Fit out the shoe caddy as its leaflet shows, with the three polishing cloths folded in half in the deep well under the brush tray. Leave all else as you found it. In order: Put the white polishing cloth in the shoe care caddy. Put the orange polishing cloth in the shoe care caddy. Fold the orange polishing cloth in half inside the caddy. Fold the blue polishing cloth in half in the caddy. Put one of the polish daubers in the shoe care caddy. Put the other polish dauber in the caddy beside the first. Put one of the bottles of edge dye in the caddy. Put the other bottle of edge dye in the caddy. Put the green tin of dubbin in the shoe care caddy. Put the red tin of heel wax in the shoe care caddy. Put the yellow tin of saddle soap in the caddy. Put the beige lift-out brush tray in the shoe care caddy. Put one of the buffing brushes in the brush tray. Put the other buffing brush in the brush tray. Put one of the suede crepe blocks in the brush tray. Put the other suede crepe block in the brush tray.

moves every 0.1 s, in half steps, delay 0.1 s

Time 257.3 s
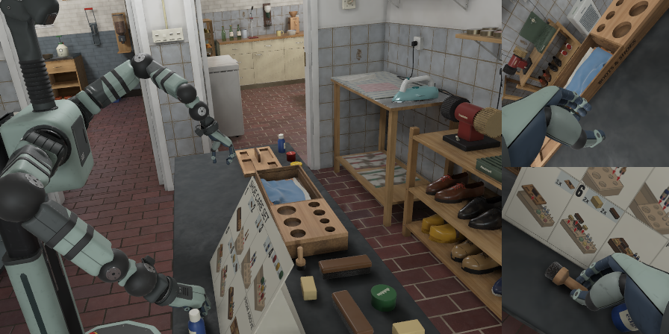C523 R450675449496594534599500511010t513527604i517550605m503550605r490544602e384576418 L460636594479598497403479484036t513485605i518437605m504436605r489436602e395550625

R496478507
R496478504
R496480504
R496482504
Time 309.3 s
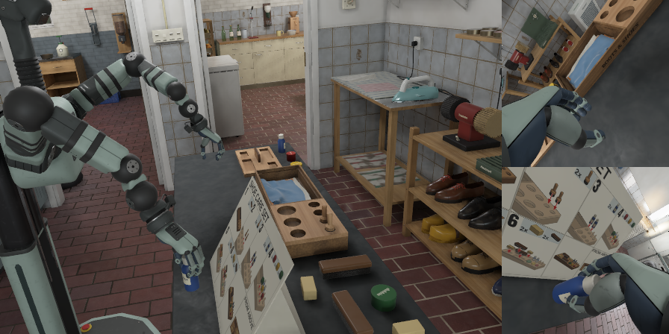C523 R451642448500600500587500451029t513517604i518559605m503559605r490553602e383542448 L449636607479598497403479484036t513485605i518437605m504436605r489436602e384550637

R491480583500488500500
R491484586500486500500
R491486586500486500500
R491486586500486500500
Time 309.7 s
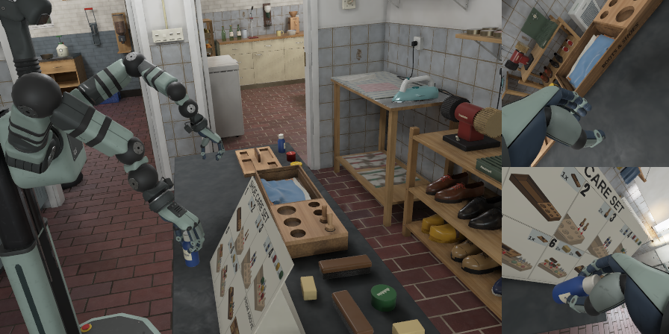C523 R450638466500600500591500459029t513517604i518559605m503559605r490553602e386537456 L449636607479598497403479484036t513485605i518437605m504436605r489436602e384550637

R492486588500486500500
R491486589501484501500
R492486588501484501500
R495488588500486500500
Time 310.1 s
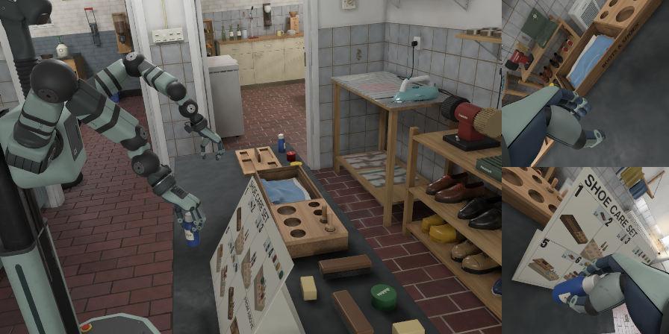C523 R448635485500600500595500469029t513517604i518559605m503559605r490553602e391532466 L449636607479598497403479484036t513485605i518437605m504436605r489436602e384550637

R499488586500486500500e525492559
R502490586500486500500e524496554
R506492585501486499500
R508494586501486499500
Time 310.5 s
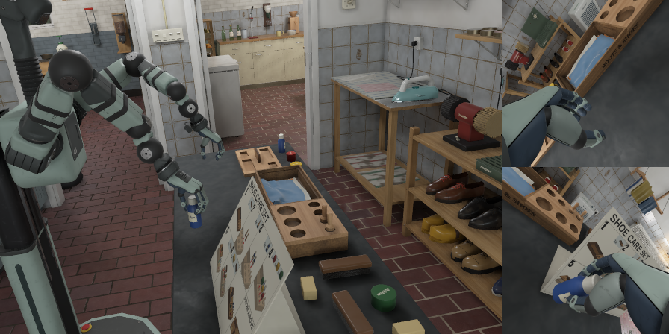C523 R448633505500600500598500480029t513518604i518559605m503559605r490553602e396529479 L449636607479598497403479484036t513485605i518437605m504436605r489436602e384550637

R508492586500484500500
R508492586500484500500
R509494585501486499500
R509494579501486499500
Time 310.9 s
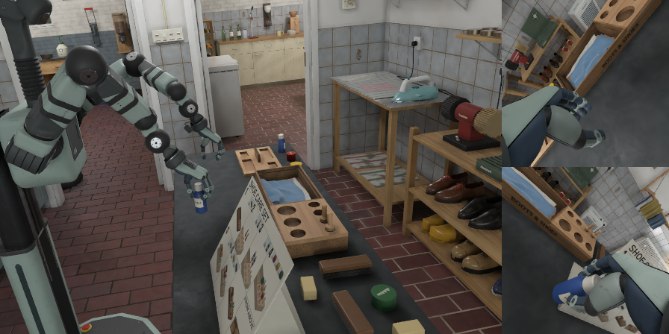C523 R450632524500600500600500491029t513518604i518559605m503559605r490553602e399529493 L449636607479598497403479484036t513485605i518437605m504436605r489436602e384550637

R507494568500488500500
R506494552500492500500
R503496535500494500500
R501496518
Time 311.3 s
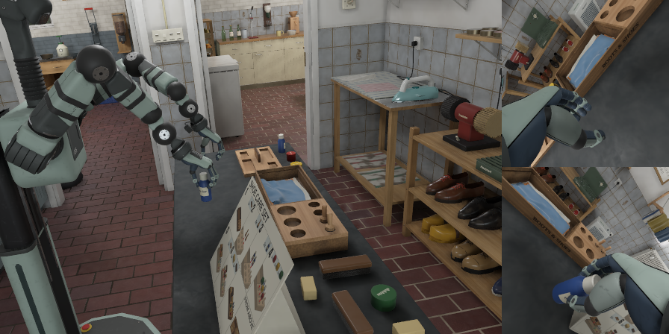C523 R452631539500600500600500500029t513518604i518559605m503559605r490553602e400530503 L449636607479598497403479484036t513485605i518437605m504436605r489436602e384550637

hold
R497498500
hold
hold
